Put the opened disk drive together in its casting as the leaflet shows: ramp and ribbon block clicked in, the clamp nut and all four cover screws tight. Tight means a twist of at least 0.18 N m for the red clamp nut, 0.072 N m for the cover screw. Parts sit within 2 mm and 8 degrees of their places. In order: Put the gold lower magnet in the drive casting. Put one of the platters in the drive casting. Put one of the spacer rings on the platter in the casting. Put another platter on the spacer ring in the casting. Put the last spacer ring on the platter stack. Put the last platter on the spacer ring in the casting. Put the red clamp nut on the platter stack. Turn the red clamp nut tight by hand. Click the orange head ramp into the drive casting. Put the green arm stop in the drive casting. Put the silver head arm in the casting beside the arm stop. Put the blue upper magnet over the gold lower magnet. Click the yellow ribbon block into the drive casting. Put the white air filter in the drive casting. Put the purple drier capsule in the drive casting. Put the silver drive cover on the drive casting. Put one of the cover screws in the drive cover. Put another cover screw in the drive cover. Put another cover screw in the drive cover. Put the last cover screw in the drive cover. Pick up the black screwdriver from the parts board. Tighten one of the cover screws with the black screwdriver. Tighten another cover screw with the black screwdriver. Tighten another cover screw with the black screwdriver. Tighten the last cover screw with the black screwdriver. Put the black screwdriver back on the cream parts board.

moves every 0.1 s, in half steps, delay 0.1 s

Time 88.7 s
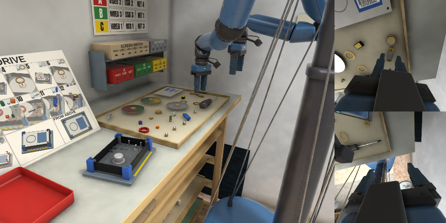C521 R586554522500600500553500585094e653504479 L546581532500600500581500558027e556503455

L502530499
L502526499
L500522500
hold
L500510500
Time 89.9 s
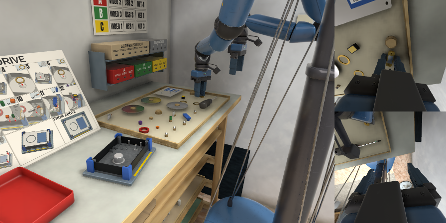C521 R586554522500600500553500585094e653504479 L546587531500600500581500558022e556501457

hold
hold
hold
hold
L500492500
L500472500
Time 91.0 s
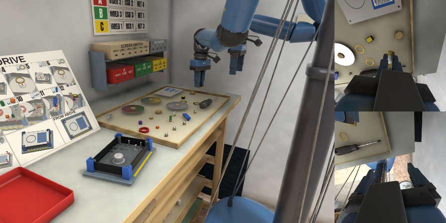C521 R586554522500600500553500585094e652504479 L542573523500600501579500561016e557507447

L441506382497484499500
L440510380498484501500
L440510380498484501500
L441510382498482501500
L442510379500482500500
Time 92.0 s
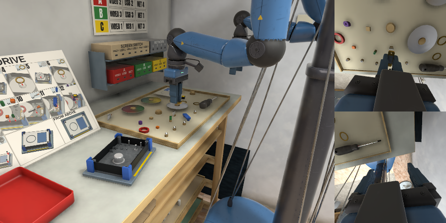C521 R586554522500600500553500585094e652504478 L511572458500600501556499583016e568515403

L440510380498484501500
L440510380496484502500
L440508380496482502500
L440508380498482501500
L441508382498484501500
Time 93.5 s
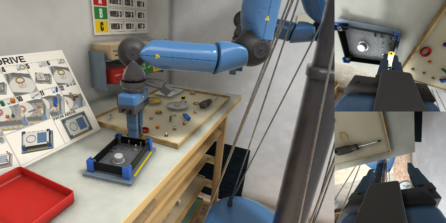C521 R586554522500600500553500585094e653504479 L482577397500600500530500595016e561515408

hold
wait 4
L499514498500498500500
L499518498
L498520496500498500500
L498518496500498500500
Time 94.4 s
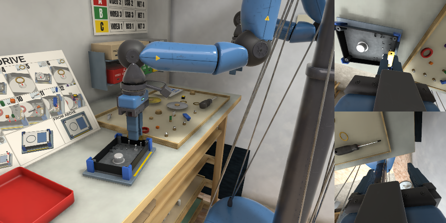C521 R586554522500600500553500585094e653504479 L482578397500600500530500596016e561515408

L499514498500498500500
hold
hold
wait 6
L501508502
L501510502
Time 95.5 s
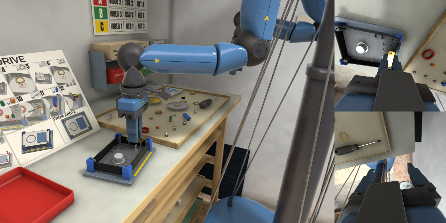C521 R586554522500600500553500585094e653504479 L482579396500600500528500596016e560515408

hold
L501510502500500500515
L500510500500500500505
hold
hold
L501510502
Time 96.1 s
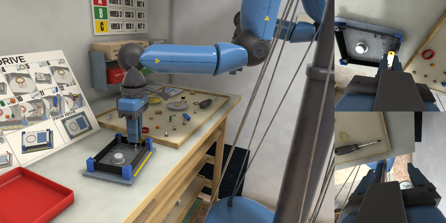C521 R586554522500600500553500585094e653504479 L482580396500600500528500596023e560515408

hold
L500506500
hold
hold
hold
L500490500
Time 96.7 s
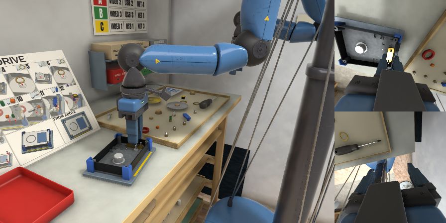C521 R586554522500600500553500584094e653504479 L482580397500600500528500596021e561515408

L498474505500502500515
L494472537500512500500
L491478574502524499537
L485490607500532500500
L481502625500538500540
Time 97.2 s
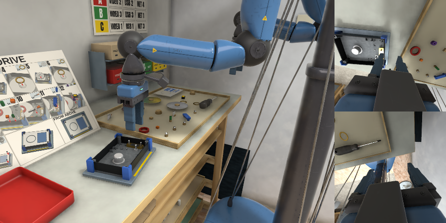C521 R586554522500600500553500584094e653504479 L480572408500600500540500592045e560515408

L480508632502542499529
L481508634502544499528
L481508634502544499500
L480508632502542499500
L481508629502540499500
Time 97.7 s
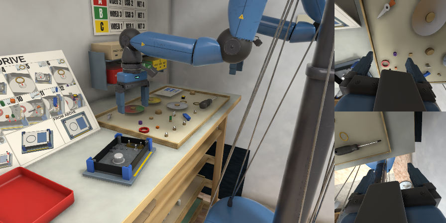C521 R586554522500600500553500585094e653504479 L474572444500600499573500569094e550514413

L483508624503540501500
L485510602503534501500
L488512578500526500500
L493522544500514500500
L498528517
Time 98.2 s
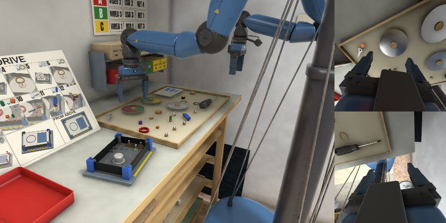C521 R586554522500600500553500584094e653504479 L470573471500600499590500544094e537510426

L501522502
hold
hold
hold
hold
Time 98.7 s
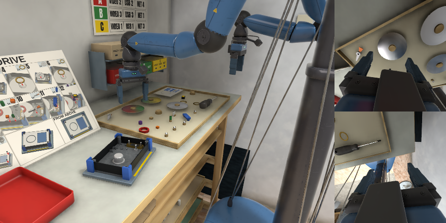C521 R586554522500600500553500584094e653504479 L470575472500600500590500543094e536509427

L497522508500510500500
L495534516500520500500
L495538521502522499500
L496536518502520499500
L497530511501512502500
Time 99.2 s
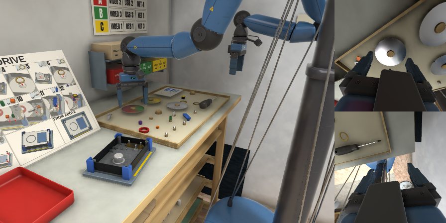C521 R586554522500600500553500584094e653504479 L469581475501600500595499531094e533508429

L499526503
L500524500
L500522500500500500500
hold
hold
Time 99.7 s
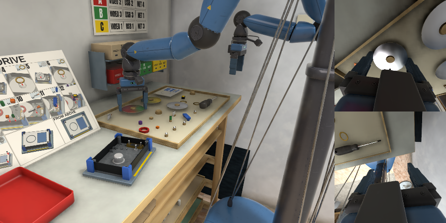C521 R586554522500600500553500585094e653504479 L469586476500600500596500527094e531507431

L500508500
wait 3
L500506500500500500485
hold
L500508500
hold
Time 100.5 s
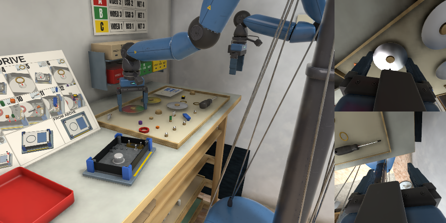C521 R586554522500600500553500585094e653504479 L469586476500600500596500527092e531507431

hold
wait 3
L500492500
L501474497
L502454490
L501442477500496500500
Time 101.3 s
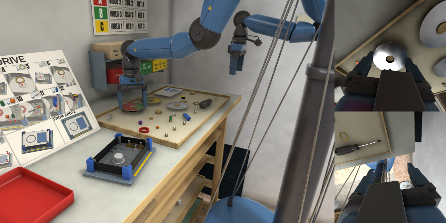C521 R586554522500600500553500585094e653504479 L469582476500600500596500527091e532507430

L502458438500482500500
L502486400499468498500
L504504377499464498500
L503508370500462500500
L505508369500462500500
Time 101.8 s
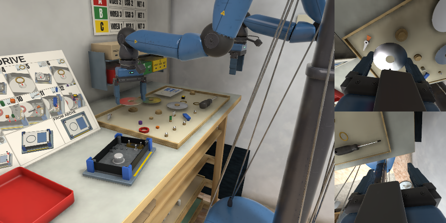C521 R586554522500600500553500585094e652504479 L469572456500600501589500545091e541512420

L505508369498462501500
L505510369497462499500
L505510369497462499500
L505508369497462499500
L503508370498462501500
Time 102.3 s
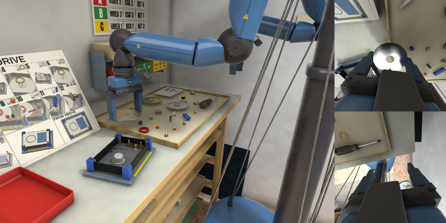C521 R586554522500600500553500584094e652504479 L471572421500600501567499574091e550515410

L503510370498462501500
L504508372497462499500
L503508388497466499500
L502510409498474501500
L501514436498482501500
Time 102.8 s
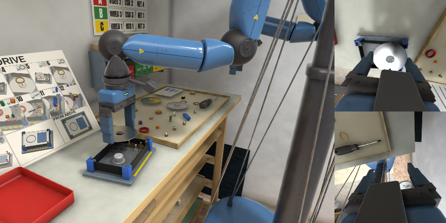C521 R586554522500600500553500584094e652504479 L473572387500600501538499592091e550515406

L499516460499488498500
L501522479499492498500
L500526491
L501526497
L501522497
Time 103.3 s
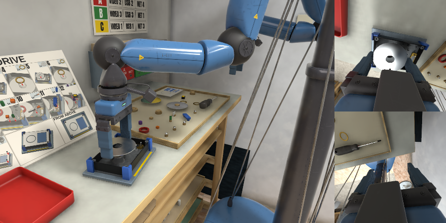C521 R586554522500600500553500584094e652504479 L473575377500600500528500596091e548514403

L500518500
hold
hold
hold
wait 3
L502512499
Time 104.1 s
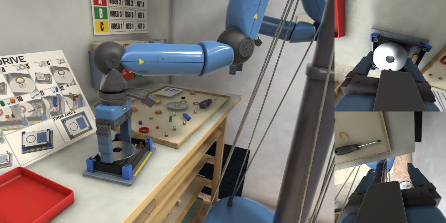C521 R586554522500600500553500585094e653504479 L473577377500600500528500596091e548514403

L502516499
L502516499498502501500
L502514499
hold
hold
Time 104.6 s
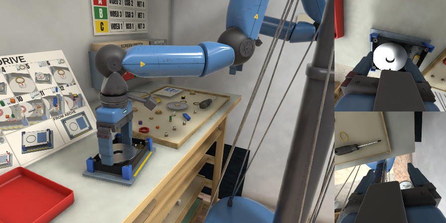C521 R586554522500600500553500584094e653504479 L473579377500600500529501596091e548514403

L501508502
hold
L500508500
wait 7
L500508500
hold
hold
L500508500500500500514
hold
hold
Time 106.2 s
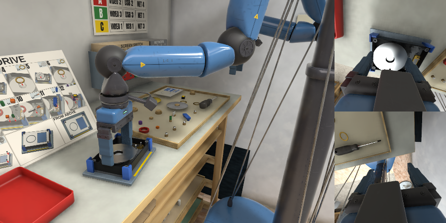C521 R586554522500600500553500585094e653504479 L473580377500600500529501596091e548514403

L500508500
hold
hold
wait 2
L500492500
L503476505500500500497
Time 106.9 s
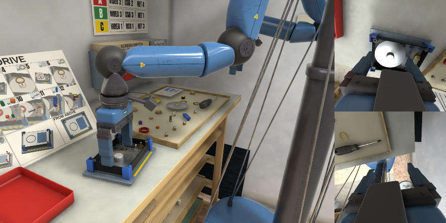C521 R586554522500600500553500585094e653504479 L473580377500600499529501596094e548514403

L516472530500506500500
L533478560500512500492
L547490586500516500500
L557502606502520499492
L561506613502522499500
